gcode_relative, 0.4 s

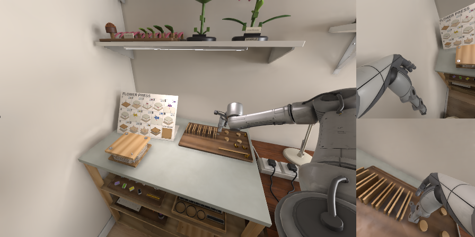R 641 -605 65, 14 12 -98, 71 -71 1, 17, tips 16 28 122, 18 74 124, 7 47 80, -11 43 71. L 604 300 379, 0 0 -100, -100 0 0, 104, tips 9 10 133, 25 -112 135, 6 -113 135, -11 -113 131. Base. Head -27 30. Camera 136 -42 558, 77 -39 -51, -45 -89 0

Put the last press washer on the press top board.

T1 G91 G1 X0.1 Y-17.0 Z-19.8 A1.8 B-0.4 C-0.3 S16.1
T2 G91 G1 X0.1 Y-0.3 Z0.0
